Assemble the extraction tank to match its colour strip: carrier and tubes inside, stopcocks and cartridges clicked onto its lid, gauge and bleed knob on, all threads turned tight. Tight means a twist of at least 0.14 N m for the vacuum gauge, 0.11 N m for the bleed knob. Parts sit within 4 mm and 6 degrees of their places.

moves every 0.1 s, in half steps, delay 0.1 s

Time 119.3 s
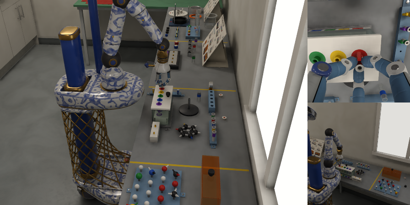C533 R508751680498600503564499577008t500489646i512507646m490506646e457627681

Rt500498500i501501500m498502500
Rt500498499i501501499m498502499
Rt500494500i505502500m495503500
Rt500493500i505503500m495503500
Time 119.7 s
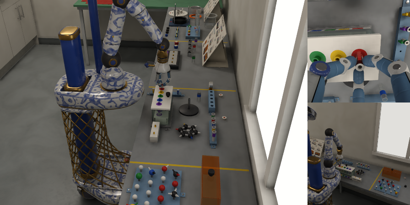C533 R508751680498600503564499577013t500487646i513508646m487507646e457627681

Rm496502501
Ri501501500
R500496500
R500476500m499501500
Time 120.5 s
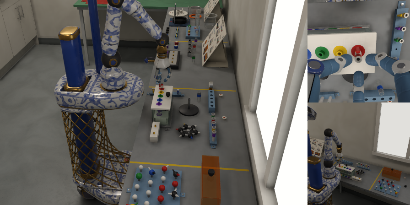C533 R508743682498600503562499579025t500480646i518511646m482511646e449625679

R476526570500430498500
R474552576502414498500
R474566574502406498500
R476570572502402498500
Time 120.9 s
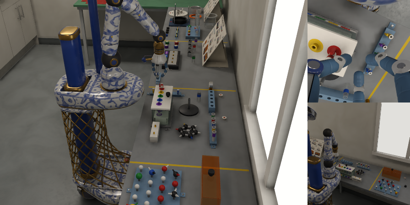C533 R503746696499600501517499599026t500479646i518511646m482511646e449625681

R476572570500402498500e559520555
R475578568500402498500e563528563
R477582564502406500500e569536565
R484584547502432500500e571544560
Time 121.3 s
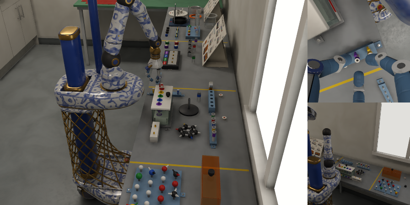C533 R498763712500600499446500584026t500479646i518511646m482511646e463630693

R488580531502460500500e567548557
R495566514502482500500
R498548502
R500526498
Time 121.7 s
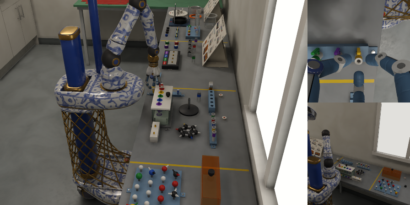C533 R496781719499600499419500559026t500479646i518511646m482511646e479641707

hold
hold
hold
Rt500504500i496498500m504498500
hold
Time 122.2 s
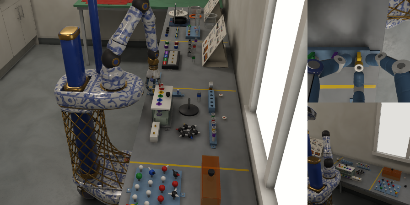C533 R496783719500600500420500559026t500479646i518511646m482511646e480642707

Rt500504500i496497500m504498500
Rt500504500i496497500m504497500
Rt500504500i496497500m504497500
Rt500504500i496498500m504497500
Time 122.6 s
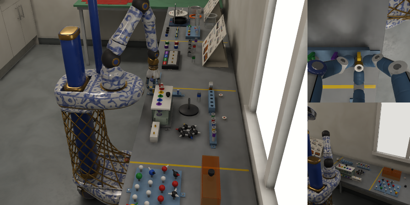C533 R496783719500600500420500559014t500485646i513507647m487508647e480642707

Rt500504500i496498500m504498500
Rt500501499i497498498m503499498
Rt500504497i492495495m508496495
Rt500508495i488493492m513493492
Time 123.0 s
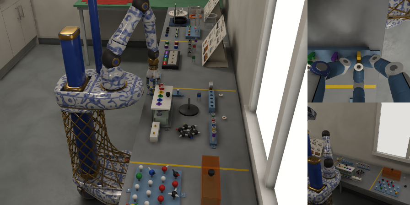C533 R496783719500600500420500559010t500486646i511506647m488507647e479642707

R500486498t500510495i487493492m513492492
R500460498
R505432482500516500500m512493493
R512412455500540500500
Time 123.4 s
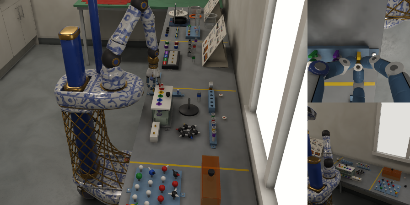C533 R496779719500600500420500560008t500487646i510506646m489506646e476639705

R520402430500566500500
R523404414498588500500
R525406408498602500500
R524408406498604500500
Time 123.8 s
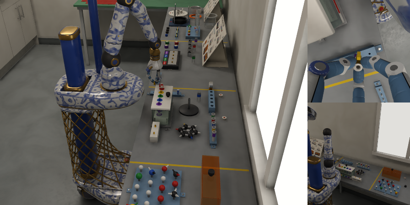C533 R499759705500600500455500589008t500487645i510506646m489506646e459628688

R526410404498604500500i489492493
R526414404498602502500
R527430408498588502500
R523456418498562500500
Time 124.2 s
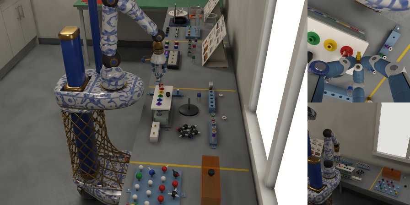C533 R504739684500600501531499595008t500487646i510506646m489506646e442624677

R517490440498534500500
R509522465498516500500
R505530486498506500500t500508497i491493495m510494495
R502516496498502500500t500506497i493495496m508495496
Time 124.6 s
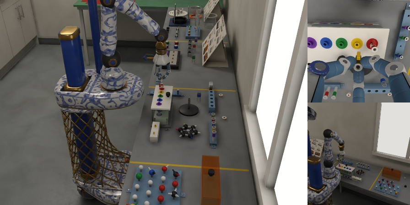C533 R507736671500600501559499581008t500487646i510506646m489506646e443624676

hold
hold
hold
R498516502496498498500
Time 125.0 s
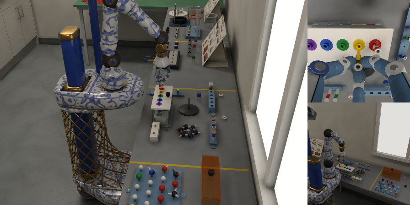C533 R508738670500600500559500581009t500487646i510505646m489506646e444624676

R494534504494496497500
R496538502
R498534500
R500528500
